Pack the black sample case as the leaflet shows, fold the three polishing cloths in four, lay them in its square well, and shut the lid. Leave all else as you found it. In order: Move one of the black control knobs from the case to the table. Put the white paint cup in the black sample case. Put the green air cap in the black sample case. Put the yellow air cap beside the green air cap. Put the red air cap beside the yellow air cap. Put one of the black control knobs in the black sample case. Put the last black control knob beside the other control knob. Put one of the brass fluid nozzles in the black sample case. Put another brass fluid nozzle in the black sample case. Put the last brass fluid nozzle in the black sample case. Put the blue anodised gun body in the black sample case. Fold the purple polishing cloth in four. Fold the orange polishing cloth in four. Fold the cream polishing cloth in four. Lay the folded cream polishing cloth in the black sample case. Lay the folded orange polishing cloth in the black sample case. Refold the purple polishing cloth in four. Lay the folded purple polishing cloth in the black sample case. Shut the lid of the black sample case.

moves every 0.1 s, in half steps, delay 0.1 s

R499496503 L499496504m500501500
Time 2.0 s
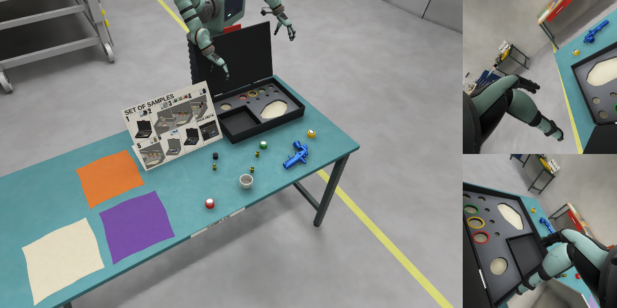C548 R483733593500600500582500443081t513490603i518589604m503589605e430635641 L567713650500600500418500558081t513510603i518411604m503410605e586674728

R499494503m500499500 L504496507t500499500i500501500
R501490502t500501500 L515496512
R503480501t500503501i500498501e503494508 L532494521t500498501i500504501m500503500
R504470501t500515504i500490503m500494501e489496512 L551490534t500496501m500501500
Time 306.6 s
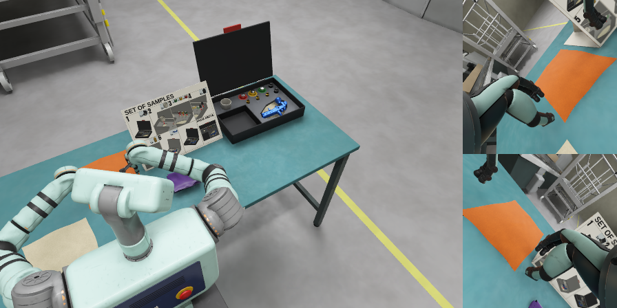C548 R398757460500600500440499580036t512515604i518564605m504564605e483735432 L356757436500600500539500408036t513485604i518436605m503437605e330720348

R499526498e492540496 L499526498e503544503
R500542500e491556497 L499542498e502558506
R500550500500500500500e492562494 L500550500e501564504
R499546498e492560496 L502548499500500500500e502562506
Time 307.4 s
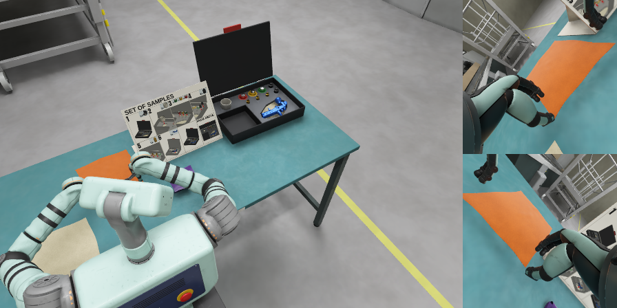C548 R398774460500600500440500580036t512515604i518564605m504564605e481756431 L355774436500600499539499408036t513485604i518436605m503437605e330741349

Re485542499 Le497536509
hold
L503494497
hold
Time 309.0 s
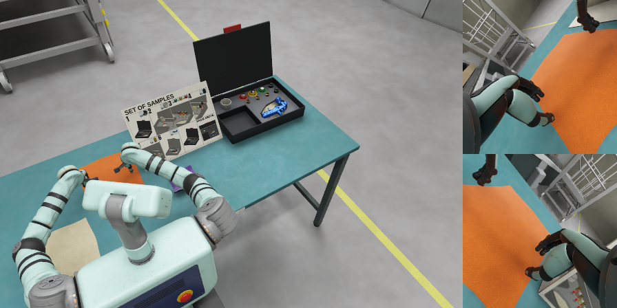C548 R381782482501600500441501581036t512515604i518564605m504564605e462752435 L341782458501600499538499407036t512485604i518436605m503437605e336744363

R480510530 L482510529
R487510523 L485510524
R490512516 L490512516
R497514509501500502500 L496514508
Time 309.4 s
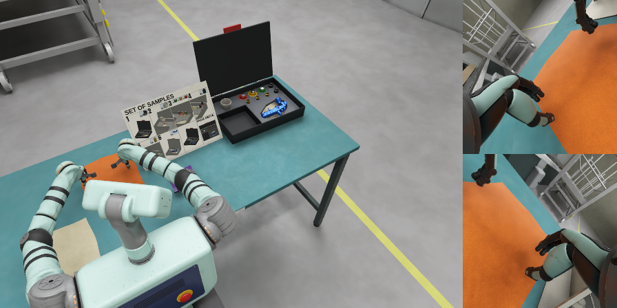C548 R375785490501600500441500581036t512515604i518564605m504564605e455746435 L336785465501600500538500407036t512485604i518436605m503437605e341741369

R501512504 L499514503501500502500
R501512497 L500512500
R501510496 L501508497
R501506497 L503504497
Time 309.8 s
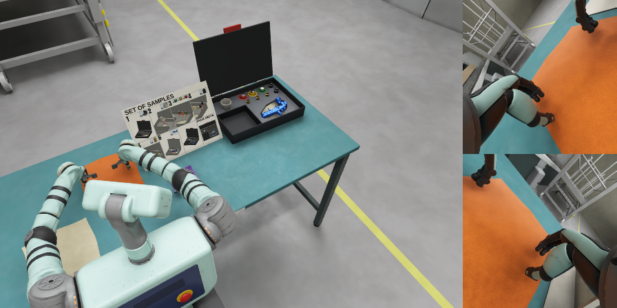C548 R375788491500600500441500581036t512515604i518564605m504564605e453745435 L335788467500600500538500407036t512485604i518436605m503437605e343742371

L503502497
hold
hold
hold
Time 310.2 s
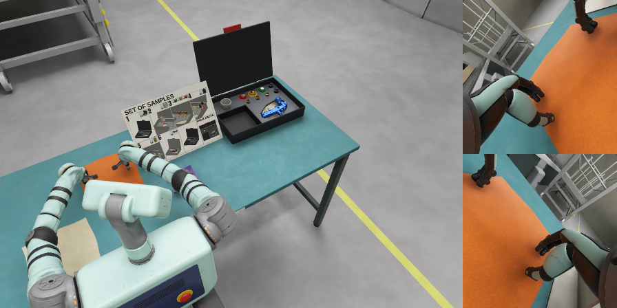C548 R374790491500600500441500581036t512515604i518564605m504564605e453745434 L335790467500600500538500407036t512485604i518436605m503437605e344742371

hold
R503498497
R503500497 L501500497
L501502497
R503500497 L501502497
L501504496
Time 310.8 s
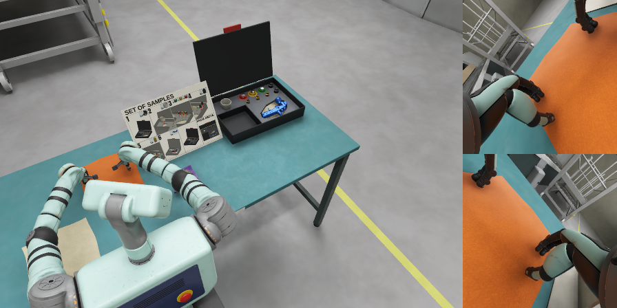C548 R375790491500600500441500581036t512515604i518564605m504564605e453746434 L335791467500600500538500407036t512485604i518436605m503437605e344742371

R501498497 L501504496m500499500
R501500497
R501502497
Ri500499500 Lt500498500i500503500m500502500
R501504497t501508499i500495499m500497499 Lt500495500m500501500
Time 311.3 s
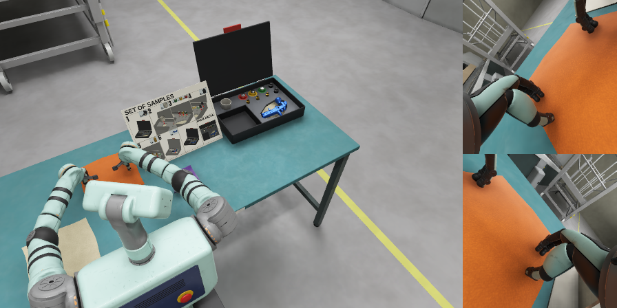C548 R375790491500600501441499581036t512515604i518564605m504564605e453746434 L335791467500600500538500407036t513485604i518436605m503437605e344742371

Rt501515497i500490498m500495499 Lt501488498i500507499m500504499
Rt502519496i500487498m500494499 Lt502481496i500511498m500506499
Rt501515496i500490498m500494499 Lt502483496i500511498m500506499
Rt501509498i500493499m500495500 Lt501488496i500509498m500505499
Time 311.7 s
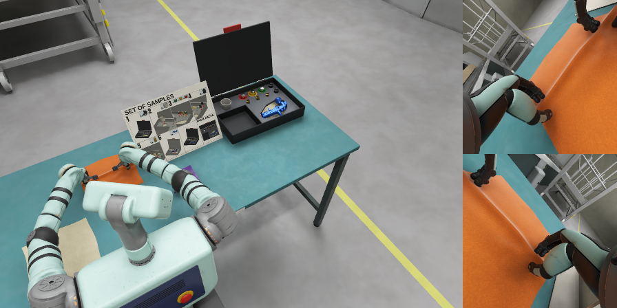C548 R375791491500600501441499581017t513528602i518555604m504559604e452746434 L335791467500600500538500407020t513474603i518442604m503441604e344742371

Rt499489504i500505502m500501502 Lt500493498i499507499m500504500
R504502499t499491504i500504502m500503502 Lt500497499m500503500
Rt500500501i500498500m500500501 L501502496t499500501i500502500m500502501
R504504499t500506499i500496499m500498500 Lt499503502i500500501
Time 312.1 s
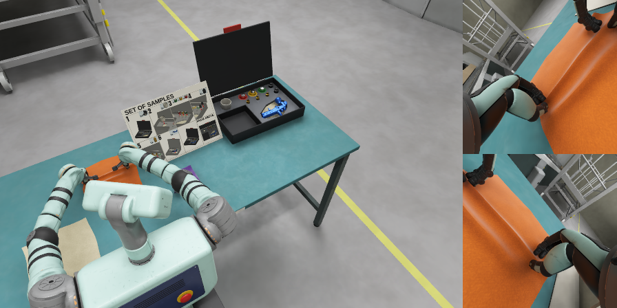C548 R374791491500600501441499581013t513528603i518553604m504556604e452745434 L335791467500600500538500407003t514464600i517450603m503447603e344743371

Rt500503499i500497500 Lt499504502
Rt500499500i500499500 L501504497t499505502i500498501
Rt500498501i500501501m500500501 Lm500499501
Rt500497501i500502501 Lt500504501i500497501
Rt499496502m500499501 Lt500505502i500495502m500497502
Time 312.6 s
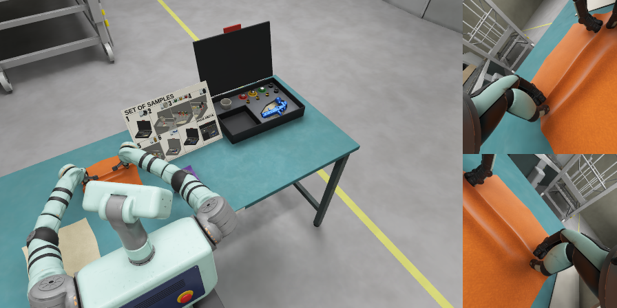C548 R374791491499600501441499581009t513531603i518550604m504554604e452745434 L336791467500600501538501407006t513468603i517450604m503448604e344743371

Rt500501500i500499500 Lt500500501i500499501m500499501
Rt500508498i500495499m500498500 Lt501494499i500502500m500501500
Rt501510497i499493498m500497499 Lt501491497i500505498m500503499
Rt501510497i499494498m500497499 L499504498t501490497i500506498m500504499
Rt501511495i499492497m500496498 Lt501489496i500507498m500504499
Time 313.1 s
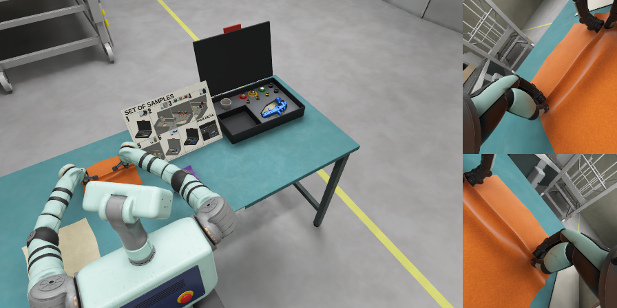C548 R374791491500600501441499581002t513535602i517547604m504551604e452745434 L336791467500600500538501407001t514465602i517452604m503450604e344743371

Rt501511495m500497499 Li500507498
Ri500492497m500497499 Lt501489495i499508497m500503499
Lm500504499
Rt502511495 L501504497
R504504499
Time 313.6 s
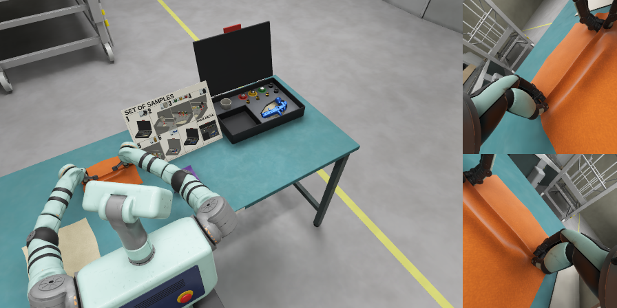C548 R374791491500600501441499581000t513536602i517547604m504549603e452745434 L335791467500600500538501407000t514464602i517452604m503451604e344743371

Li500509497
hold
hold
R504492499 L499494496t501488495
R504480499 L501480496
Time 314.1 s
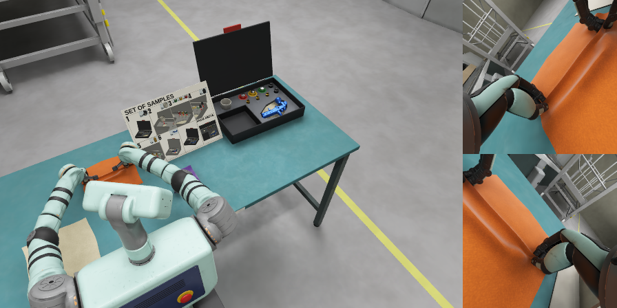C548 R374791491500600501441499581000t513536602i518547604m504549603e452745434 L336791467500600500538500407000t513464602i517452604m503452604e344743371

R503470497m500497499 L501470496
R504466492 L502466493m501503499
R505464490 L504464488
R507464489500498500500i499491497 L506464485500498500500
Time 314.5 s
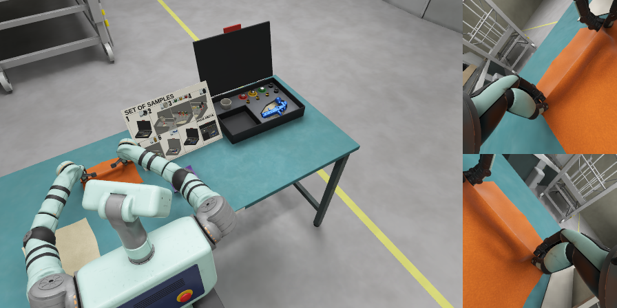C548 R374785491500600500441500581000t513536602i518547604m504549604e453745435 L336785466500600500538500407000t513464602i517452604m504452604e342741370

R506464487 L505464484
R506464485500498500500t502512496 L504464482500498500500
R504464486 L504466480500498500500
R504466486500498500500t502512495m500497499 L504466482500498500500
